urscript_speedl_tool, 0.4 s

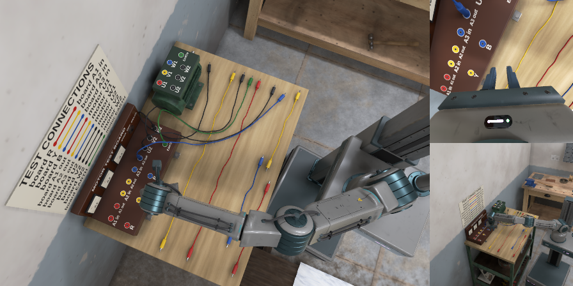R -148 1069 140, -5 98 21, 99 1 17, 23. Base. Camera 1171, 2 96 27, 100 -2 0

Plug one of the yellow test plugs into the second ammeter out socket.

speedl(in_tool([-0.148, -0.018, -0.004, 0.02, -0.98, 0.55]), a=5)
rq_move(201)
set_base([0.000, 0.000, 0.000])
